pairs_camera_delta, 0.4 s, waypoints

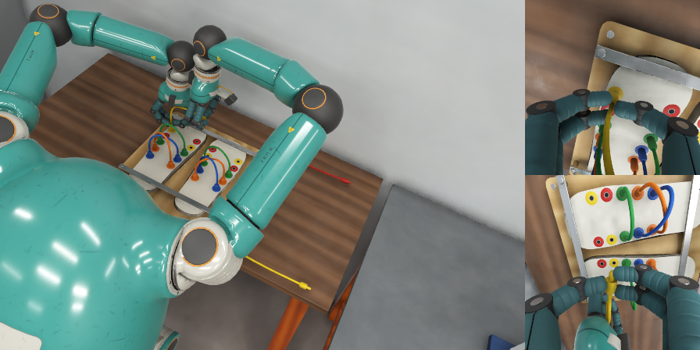R -150 -136 1166, -16 62 76, -48 62 -61, 6, tips 0 -14 130, 12 9 130, -12 9 130. L -250 -141 1272, -26 59 76, 94 33 6, 2, tips 0 10 130, 12 -9 131, -12 -8 131. Base. Camera 1752, 15 -63 -76

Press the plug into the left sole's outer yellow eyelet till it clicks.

R: position x=+0 y=+0 z=+0 grip=-6 thumb thumb_x=+0 thumb_y=+5 thumb_z=-3 index index_x=+0 index_y=-5 index_z=-3 middle middle_x=+0 middle_y=-5 middle_z=-3 | L: position x=+0 y=+1 z=+2 rotation rx=+0.0 ry=+0.1 rz=+0.0 grip=-2 thumb thumb_x=+0 thumb_y=-6 thumb_z=+0 index index_x=+0 index_y=+8 index_z=+0 middle middle_x=+0 middle_y=+8 middle_z=+0 | base forward=+0 left=+0 turn_left=+0.0
